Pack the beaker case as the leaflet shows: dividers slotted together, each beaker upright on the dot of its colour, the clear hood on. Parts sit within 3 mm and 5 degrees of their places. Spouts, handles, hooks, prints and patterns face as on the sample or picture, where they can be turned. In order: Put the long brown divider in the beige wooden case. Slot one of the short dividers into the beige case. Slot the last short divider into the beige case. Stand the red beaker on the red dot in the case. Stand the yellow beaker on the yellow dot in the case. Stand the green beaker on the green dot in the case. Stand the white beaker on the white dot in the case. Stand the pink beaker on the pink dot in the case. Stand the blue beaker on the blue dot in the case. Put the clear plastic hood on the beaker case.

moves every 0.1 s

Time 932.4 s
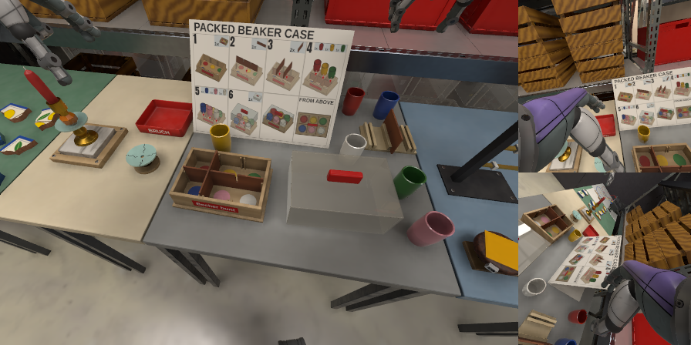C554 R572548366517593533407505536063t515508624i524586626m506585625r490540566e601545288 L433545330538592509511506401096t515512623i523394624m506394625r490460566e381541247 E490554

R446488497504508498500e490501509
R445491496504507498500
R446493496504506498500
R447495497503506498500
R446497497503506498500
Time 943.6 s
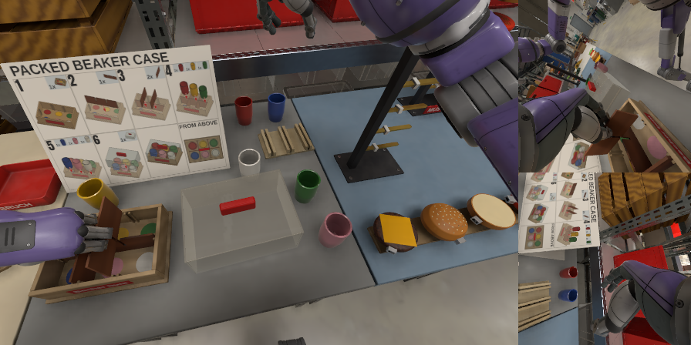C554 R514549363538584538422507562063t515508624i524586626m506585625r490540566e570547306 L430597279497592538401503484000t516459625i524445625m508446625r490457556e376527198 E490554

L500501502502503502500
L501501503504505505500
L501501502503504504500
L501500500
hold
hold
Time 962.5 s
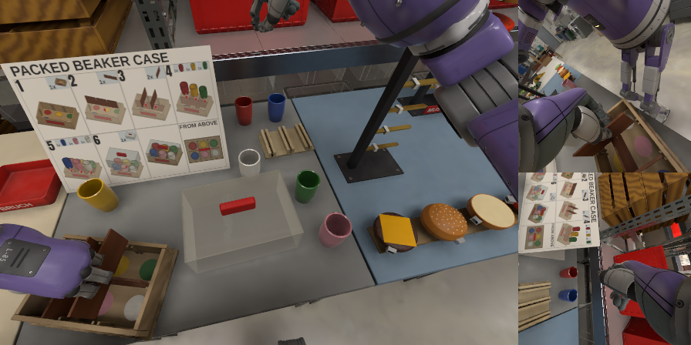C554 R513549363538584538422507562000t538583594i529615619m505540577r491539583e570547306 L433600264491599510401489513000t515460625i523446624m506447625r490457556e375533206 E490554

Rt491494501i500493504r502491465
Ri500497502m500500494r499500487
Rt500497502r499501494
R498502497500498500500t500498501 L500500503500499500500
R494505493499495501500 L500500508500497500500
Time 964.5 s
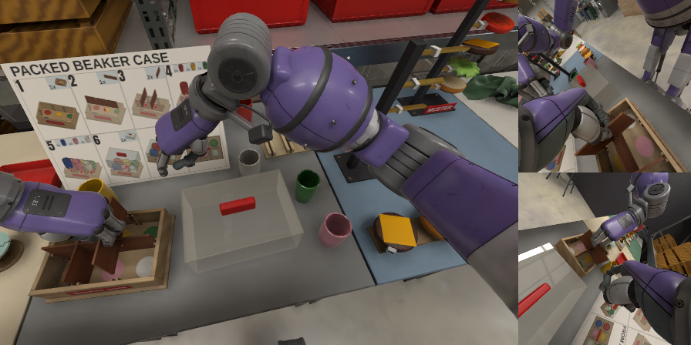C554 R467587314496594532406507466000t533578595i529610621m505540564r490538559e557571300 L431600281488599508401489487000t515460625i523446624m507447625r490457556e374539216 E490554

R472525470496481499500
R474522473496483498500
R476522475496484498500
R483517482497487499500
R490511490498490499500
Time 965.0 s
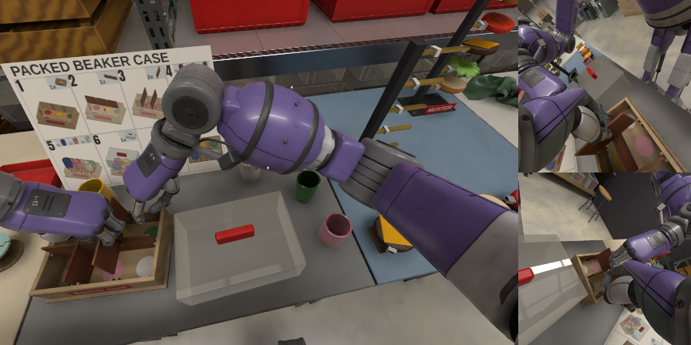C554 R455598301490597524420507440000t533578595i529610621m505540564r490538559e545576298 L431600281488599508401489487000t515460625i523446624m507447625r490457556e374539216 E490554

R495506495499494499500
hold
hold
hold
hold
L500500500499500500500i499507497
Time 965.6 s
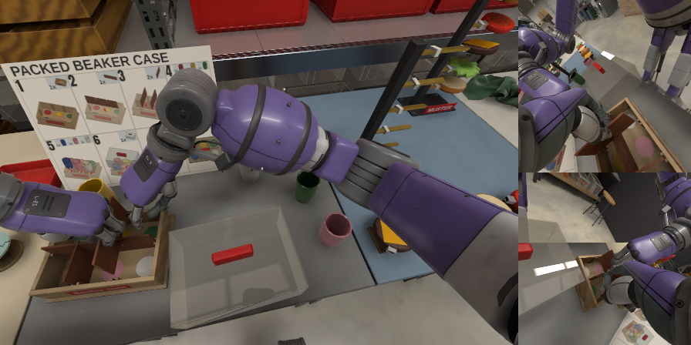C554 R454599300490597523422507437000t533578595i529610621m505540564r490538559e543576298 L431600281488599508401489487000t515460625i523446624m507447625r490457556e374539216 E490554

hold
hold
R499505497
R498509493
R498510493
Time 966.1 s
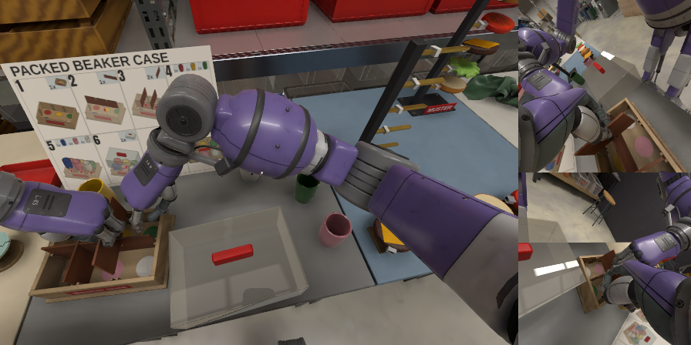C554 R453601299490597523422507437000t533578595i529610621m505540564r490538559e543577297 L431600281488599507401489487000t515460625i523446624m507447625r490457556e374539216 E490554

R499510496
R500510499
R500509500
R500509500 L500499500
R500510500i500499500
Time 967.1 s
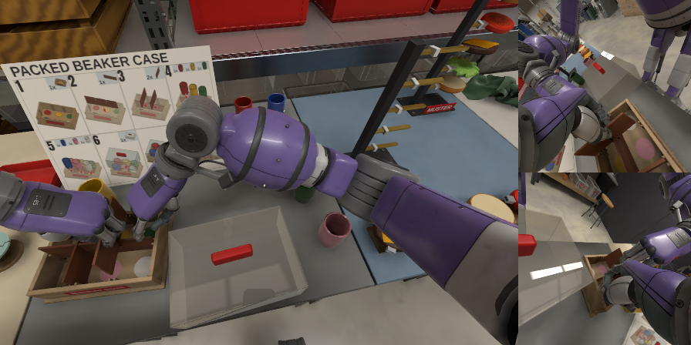C554 R453608298487597521423503437000t533578595i528613620m505540564r490538559e545581295 L431600281488599507401489487000t515460625i523446624m507447625r490457556e374539216 E490554

Ri502494502 Lt503480492i499507498m499510494
Ri502493502
R500509501
hold
L498499499500502499500
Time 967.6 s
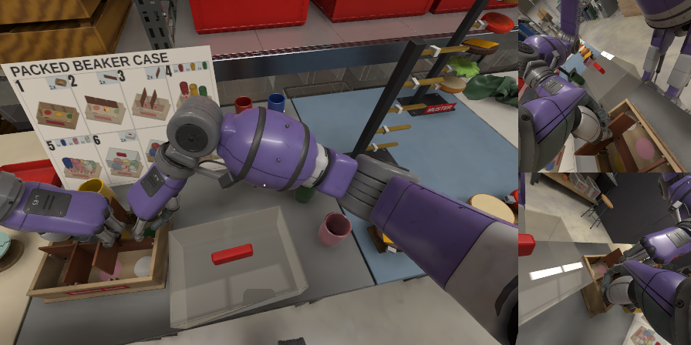C554 R453608298486597520423502437000t533578595i528613620m505540564r490538559e545581294 L431600281488599507401489487000t516460625i524446625m508447624r490457556e374539216 E490554

Ri502493503 L497499497500504498500
L497498497499504497500
L497498498497504497500
Ri502492503
Ri502491504 L499499500
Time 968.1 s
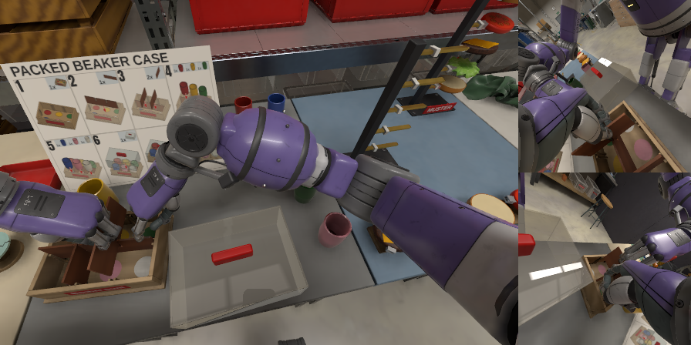C554 R453607298486597520423502437000t533578595i529613620m505540564r490538559e545581294 L430599280493600505400493493000t516460625i524446625m508447624r490457556e374539216 E490554

hold
Ri501490504 L499499500
hold
Ri501489503
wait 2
Ri501489504 L499497500t503477491i497508497m497511495
L499494500t504475489i497509496m497512494
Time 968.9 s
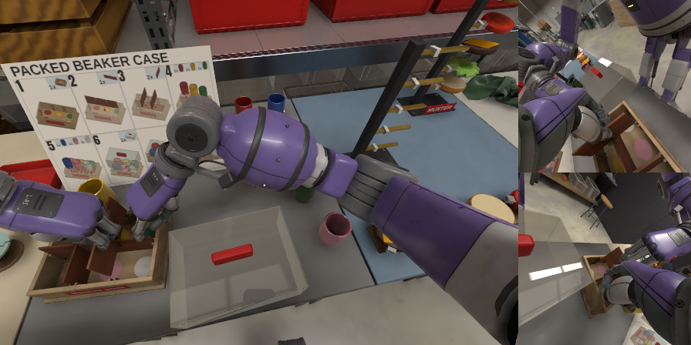C554 R452607297486597520423502437000t533578595i529611621m505540564r490538559e545581294 L430599280493600505400493493000t516460625i524446625m507447624r490457556e374539216 E490554

L499491500t504475489
Ri501488504 L500490500i499511495
L500489501m500512493
L499488501
L500488500499500501500
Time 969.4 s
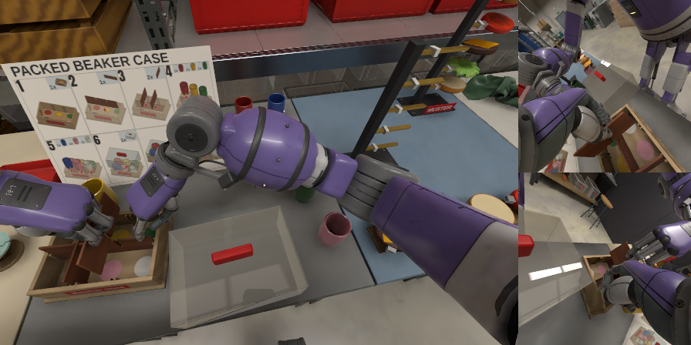C554 R452607297486597520423502437000t533578595i529611621m505540564r490538559e545581295 L430592280492600505400493493000t516460625i524446625m505447624r490457556e374538215 E490554

R501509501 L500489499498500502500
R501506501 L501490499497500502500
R500503502 L500491499497500502500
R499500502i501489503 L500494500
R500499501
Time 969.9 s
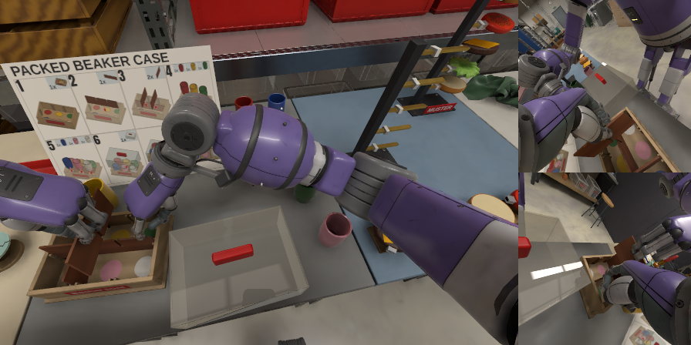C554 R452606297488597521422504437000t533578595i530607622m505540564r490538559e544580295 L431588279489599502401489494000t516460625i524446625m505447624r490457556e374537217 E490554

R500499501i500491502
R501501502 L500502500
R501505502i499495501 L500507500
R501509501i499496501 L500511500
R501514501i498497501 L500513500t502475489i497510496
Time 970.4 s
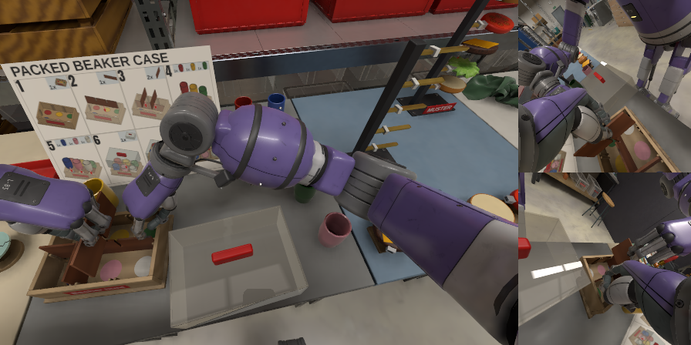C554 R452606297488597521423504437000t533578595i529605623m505540564r490538559e543580295 L430591279489599502401489494000t516460625i524446625m505447624r490457556e374538217 E490554

R501518502i499499501 L499512501
R500518502i499499500 L499508501
hold
Ri500495502
Ri500499501
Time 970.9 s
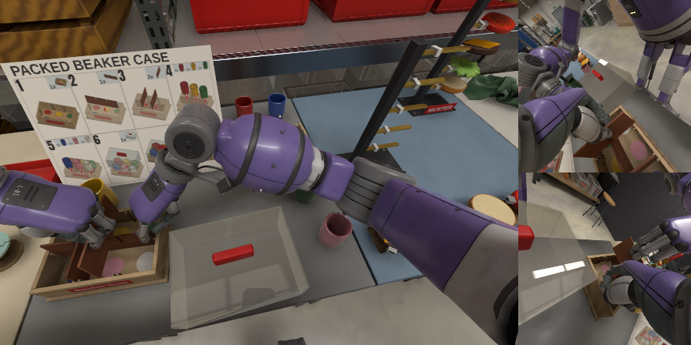C554 R452611297489597521423505437000t533578595i529606622m505540564r490538559e544581294 L431594279489599502401490494000t515460625i524446625m505447624r490457556e375539217 E490554

Ri500502500
Ri499502499
Ri500503499
hold
L499500500501500499500
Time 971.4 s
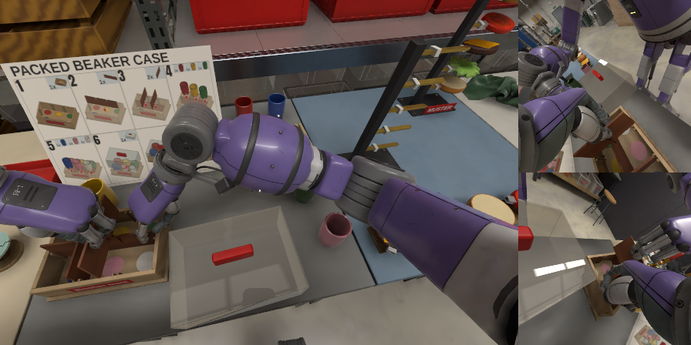C554 R452611298490597523422507437000t533578595i529610621m505540564r490538559e544581294 L431594279490599502401490494000t515460625i524446625m505447624r490457556e374539217 E490554

R501495499 L492500502504499498500
R501490499 L484499503506499497500
R500487500 L480500505505500497500
R500487500 L479501506503500498500
R500488502 L481502506
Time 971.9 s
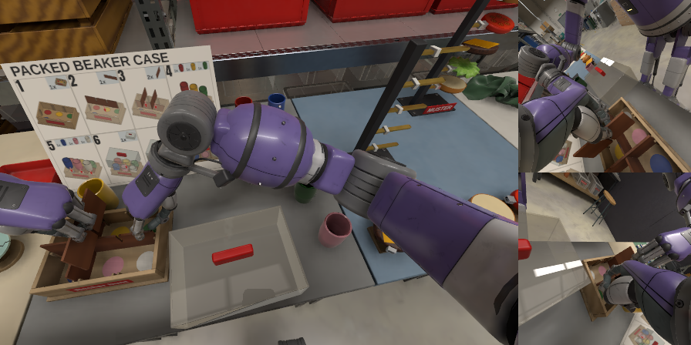C554 R453605297490597523422507437000t533578595i529610621m505540564r490538559e543579295 L422594282494599509400495492000t515460625i524446625m505447624r490457556e374535211 E490554

R500490504 L484501505
R499494503 L491501504
hold
L500500500
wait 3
L500501500
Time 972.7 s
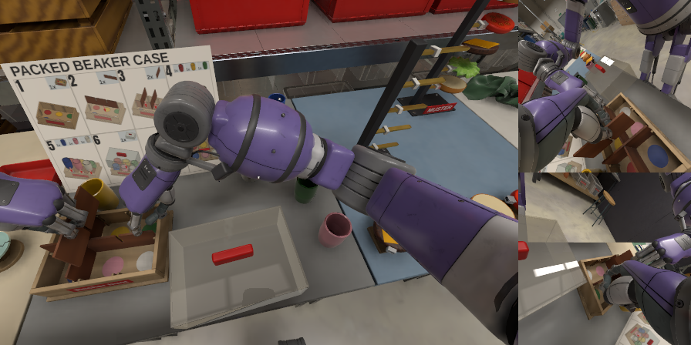C554 R452603298490597523422507437000t533578595i529610621m505540564r490538559e543578296 L418594283494599509400495492000t515460625i524446625m505447624r490457556e374535211 E490554

L500503500
L500505500
L500505500
L500505500
L500505500
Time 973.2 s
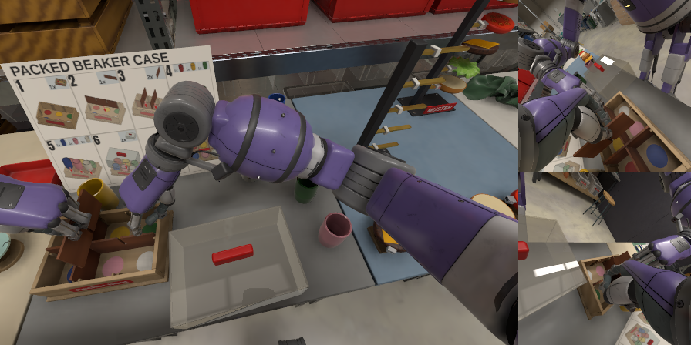C554 R452603298490597523422507437000t533578595i529610621m505540564r490538559e543578296 L418597283494599509400495492000t515460625i524446625m505447624r490457556e374536212 E490554

L500506500499500501500t501475489i497511495
L500506500
L500504500
hold
R500500500
L500502500
hold
R500502502 L501499499t502477490i499510496m500511494
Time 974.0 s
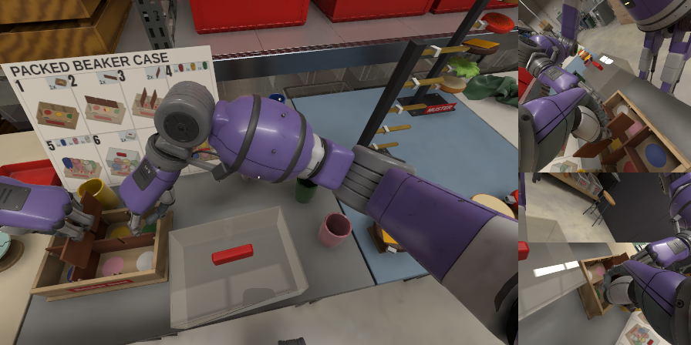C554 R452603298490597523422507437000t533578595i529610621m505540564r490538559e543578296 L418598283493599508401494492000t515460625i522446624m505447624r490457556e374537212 E490554

R499507505 L503494498501501499500t501478491i499509497m500510495
R498510505 L508491499500501499500t501479491
R498510503 L515493499498500499500m500509495
R499509502 L520496499497500499500t501480492
R500509501 L522498499496500499500
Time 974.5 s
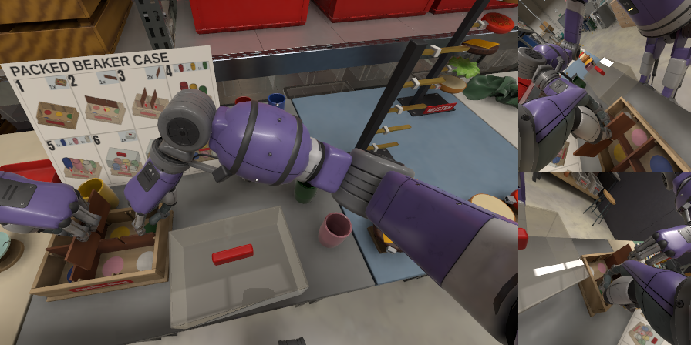C554 R452607300490597523423507437000t533578595i529610621m505540564r490538559e542579296 L424595282495600506400495493000t515460625i523446625m507447625r490457556e374537214 E490554

R500507500 L518502499496500499500
L513506500
L507507500498500500500
L503503500499500500500i498508497m499509496
L500501500
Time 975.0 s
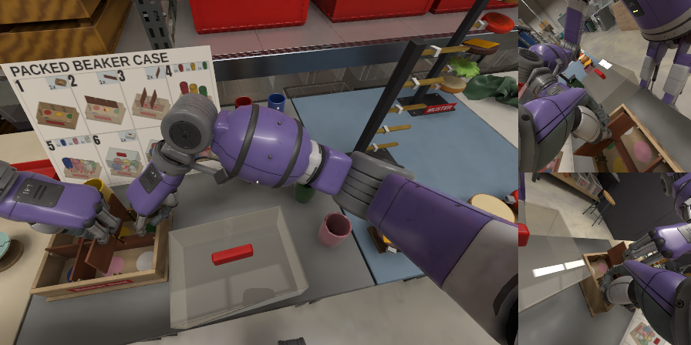C554 R452609300489597522423506437000t533578595i529610621m505540564r490538559e543580295 L431597282495600502400495493000t515460625i523446625m507447625r490457556e375541218 E490554

hold
hold
hold
Ri500499500 L500500500500499499500
L499500501501496497500
L498501501501496496500
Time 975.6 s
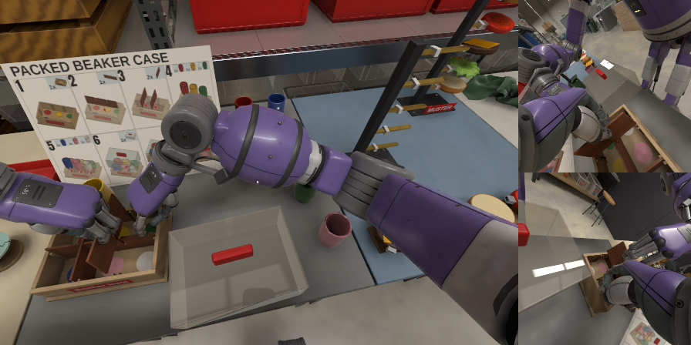C554 R452609300489597522423505437000t533578595i529610621m505540564r490538559e543580295 L431597282497600502400497491000t515460625i523446625m507446625r490457556e374540217 E490554

L498502501501498498500
L500503500
L500504500
Ri500498501 L500504500
hold
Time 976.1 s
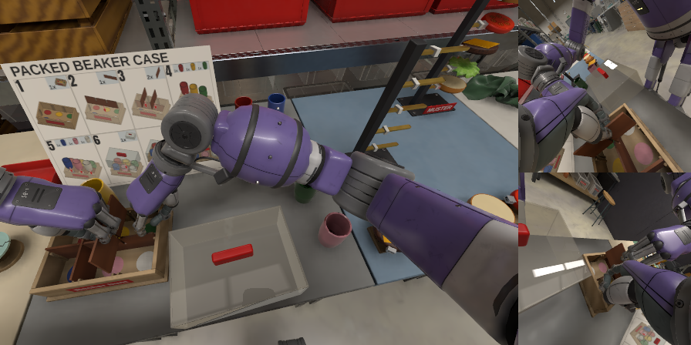C554 R452609300489597522423506437000t533578595i528610621m505540564r490538559e543580295 L430599282499600503401499489000t515460625i523446625m507446625r490457556e374540216 E490554

Ri501498501
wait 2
L500502500
L499503500
L499504501
L499504501t501481493m498509495
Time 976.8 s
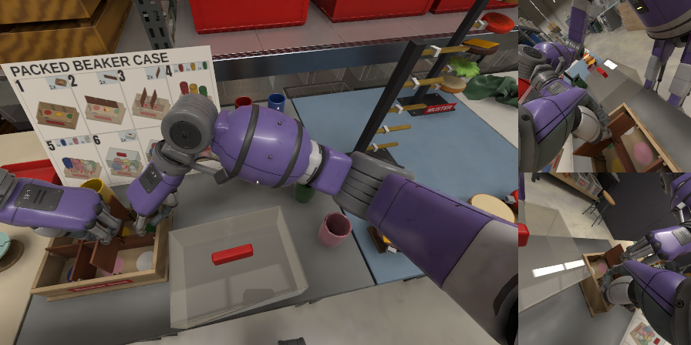C554 R452609300489597522422505437000t533578595i529610621m505540564r490538559e543580295 L430600282499600503401499489000t515460625i523446625m507447625r490457556e374540216 E490554

L500505501
L500504502
L499504502
L499504501
L499504502
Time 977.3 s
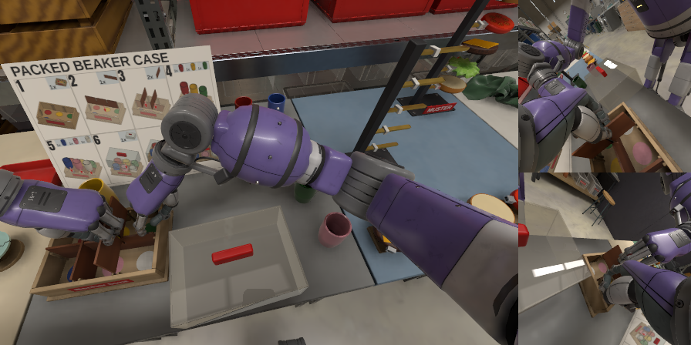C554 R452609300489597522422506437000t533578595i529610621m505540564r490538559e543580295 L430601282499600503401499489000t515460625i523446625m506447624r490457556e374541217 E490554

L499503502
R500500501500500500500 L500500501
hold
Ri501499501
hold
hold
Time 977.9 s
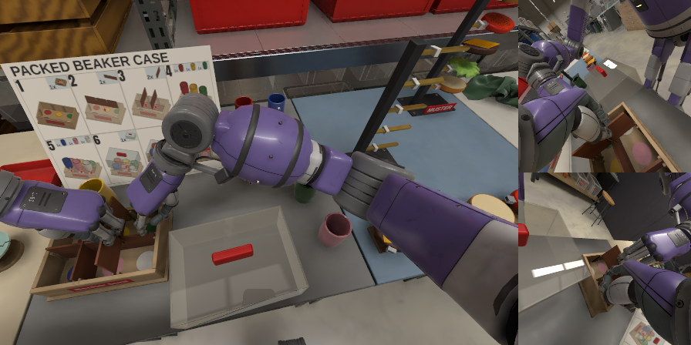C554 R452608300489597522422505437000t533578595i529609622m505540564r490538559e543580295 L431601282499600503401499489000t515460625i523445625m506447624r490457556e374541217 E490554

Ri500501500
hold
L499500500499501500500
L499499500499502500500
Ri500499500 L500499500499502500500
Ri500499500
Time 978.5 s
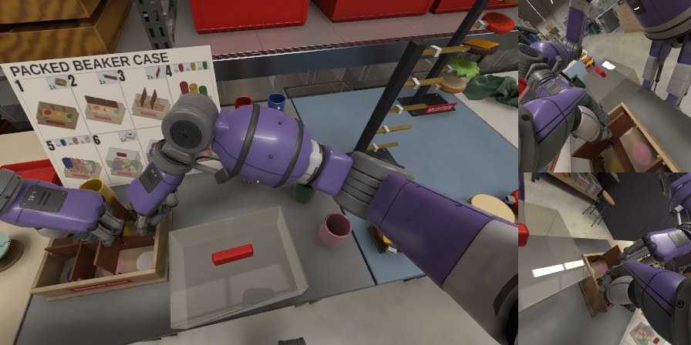C554 R452608300489597522422505437000t533578595i529610622m505540564r490538559e543580295 L430601282499600502400499491000t515460625i523445625m506447624r490457556e375541217 E490554

Ri500500499 L500500500
hold
hold
Ri500499500 L500500500500501499500
L499499500499502499500
L499499500499502500500
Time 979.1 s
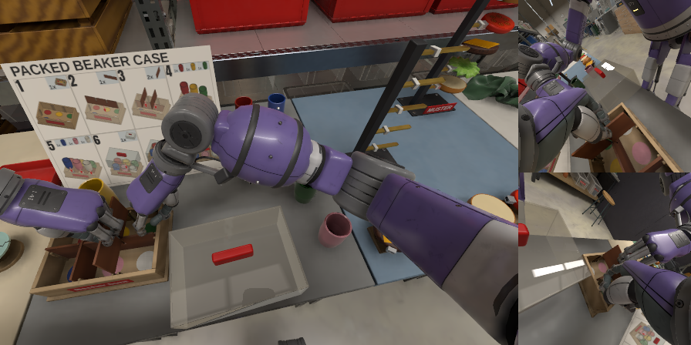C554 R452609300489597522422505437000t533578595i529610621m505540564r490538559e543580295 L430601282500600501400500493000t515460625i523445625m506447625r490457556e375541218 E490554

L500501501499502500500
hold
Ri500498501 L500502500500499500500
L500504499
L500506499501499500500
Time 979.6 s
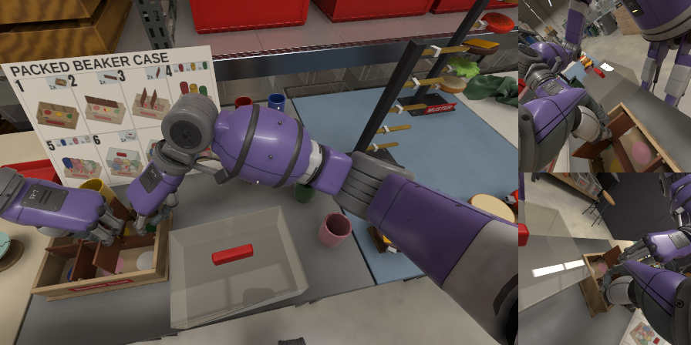C554 R452608300489597522422505437000t533578595i529609621m505540564r490538559e543580295 L430601282500600501400500493000t515460625i523445625m506447624r490457556e375542218 E490554

R500501500i500499501 L500506500
L500504500
hold
Ri501500500
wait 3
L500503500500499500500
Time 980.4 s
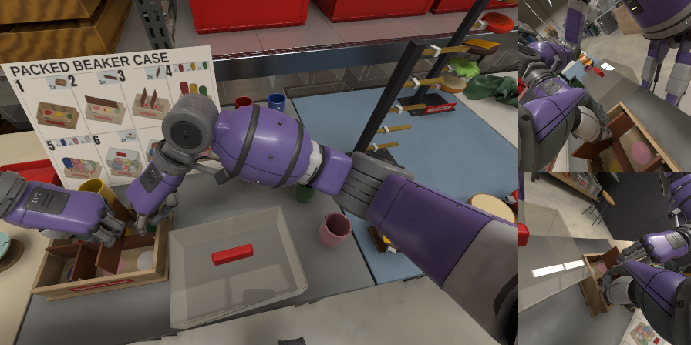C554 R452609300489597522422505437000t533578595i529610622m505540564r490538559e543580295 L430602282500600502400500493000t515460625i523445625m506447624r490457556e375542218 E490554

Ri500500499 L500505500500498500500
L500506499
L500506499501500500500
Ri500499500 L500506500
Ri500500501 L500506500
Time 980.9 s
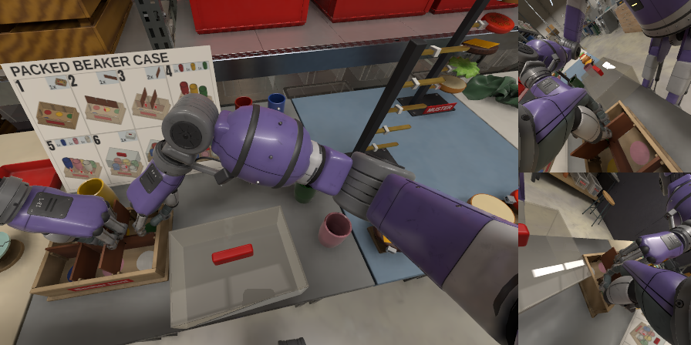C554 R452609300489597522422505437000t533578595i529610621m505540564r490538559e543580295 L431604281500600503400500492000t515460625i523445625m506447624r490457556e375542217 E490554

L500506500
Ri500499501 L500505500501500500500
Lt500481492
hold
hold
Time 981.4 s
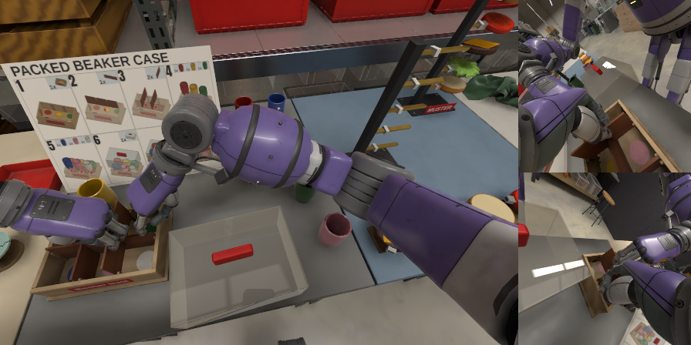C554 R452609300489597522422505437000t533578595i529610622m505540564r490538559e543580295 L431605281500600504400500492000t515460625i523445625m506447624r490457556e375542217 E490554

R504495501i501500500 L499505501498500499500t500478491i499510496m500510495
R509488503 L499508501t501476489i498511495m500511494
R514482506501503501500 L500510501t501475489
R518478509502506501500 L500512500i498511495m498510495
R521476512503508502500i499500500 L499514500499501500500m497509496
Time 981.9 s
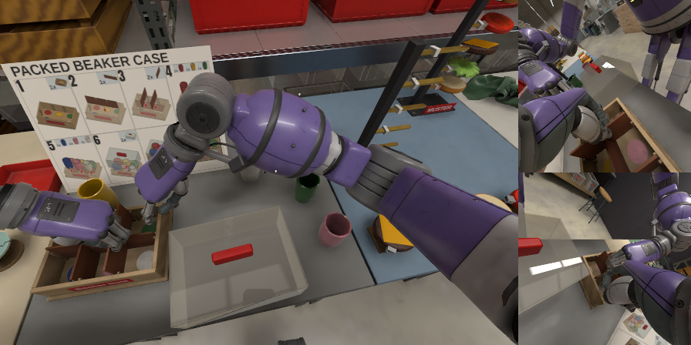C554 R459600303489596525419506442000t533578595i529609622m505540564r490538559e548578297 L430609282501600502400501492000t515460625i523446625m508447624r490457556e375543218 E490554

R520476513504508502500 L500513500
R521476513504509502500 L500511500
R519478511503508502500 L500511500m498511495
R514483508502506502500 L500510500
R509489506501504501500 L500510500
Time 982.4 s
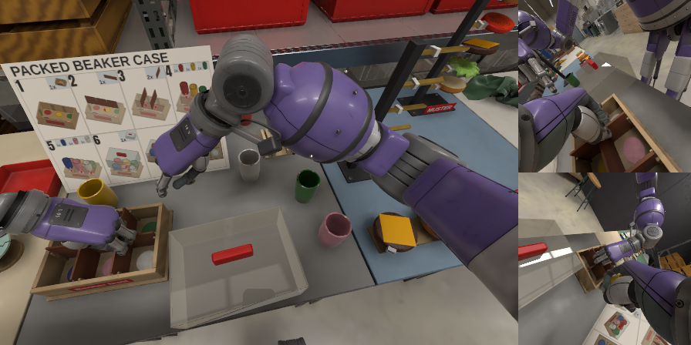C554 R468589309489594532411505454000t533578595i528609622m505540564r490538559e558574298 L431614281501600502400501493000t515460625i523446625m505447624r490457556e375545219 E490554

R505495504 L500509500
L499509500
L499509500
Lt503474488i498510496
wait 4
R499500502
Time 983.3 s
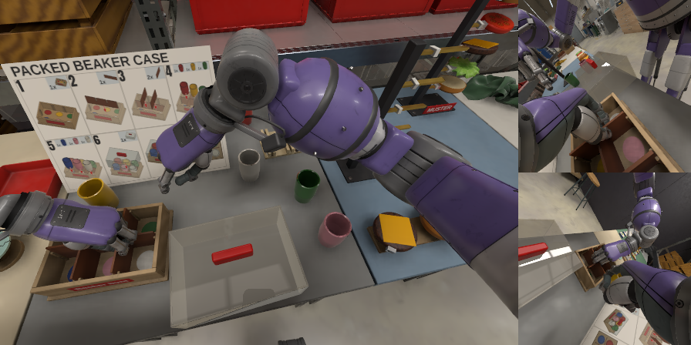C554 R469588310489594532411505455000t533578595i528609622m505540564r490538559e559573299 L430614282501600502400501493000t515460624i523446625m504447624r490457556e375546219 E490554

hold
R499500501
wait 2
L499504500
L499499500
L500495500
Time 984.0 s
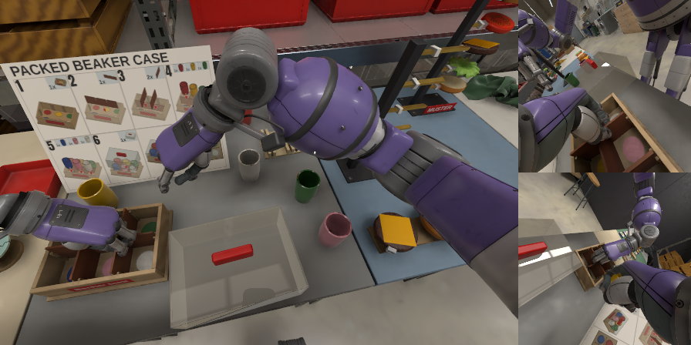C554 R469588310489594532411505455000t533578595i528609622m505540564r490538559e559573298 L430614281501600502400501493000t515460624i523446625m504447625r490457556e375545219 E490554

L500493500
L500494500
hold
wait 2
Rt500498502
Rt499484516i499499501m500499512
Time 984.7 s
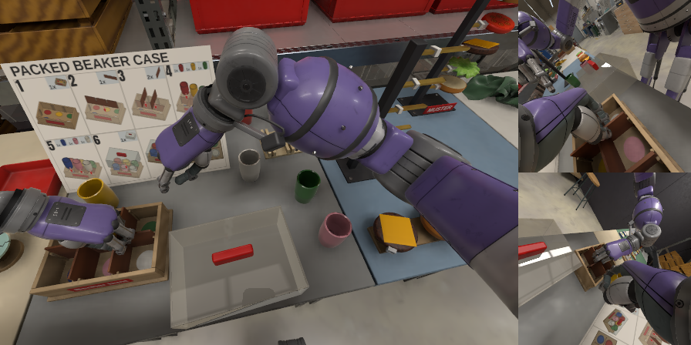C554 R469588310489594532411505455000t533577596i528609622m505540565r490538559e559573298 L430612281501600502400501493000t515460624i523445625m504447625r490457556e375545219 E490554

Rt494458529i497498502m500510540r500501502
Rt489433527i496496502m500541556r500501504
Rt486429512m501564544r500502506
Rt488451500i498498501m501555519r500502505
Rt492475496
